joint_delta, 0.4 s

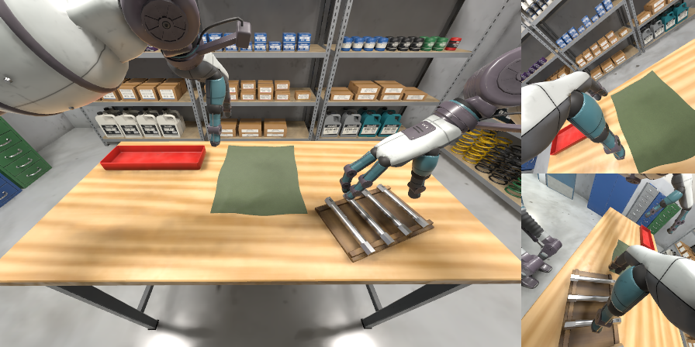R joints 92 73 -42 122 115 -82 -38, 543 -274 121, -6 -2 -100, 5 100 -3, 119, tips 21 -14 152, 30 130 154, 6 130 155. L joints 128 45 -70 124 66 -98 72, 680 100 218, 0 0 -100, -100 0 0, 119, tips 22 14 152, 30 -130 154, 6 -130 154. Torso joints 274. Base. Head 0 42. Camera 263 0 429, 74 0 -67, 0 -100 0

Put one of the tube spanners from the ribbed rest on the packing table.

R568451442512543461400500t500500500 L500500501501500500500500 B500500500
